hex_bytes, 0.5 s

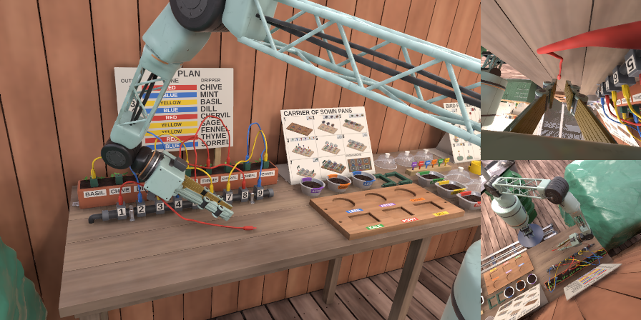R -18 534 894, 82 56 9, -11 0 99, 24. Base. Camera 602, 2 38 92, 100 -6 0

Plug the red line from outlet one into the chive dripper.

7557A5ACC7F8815805DD5800800800
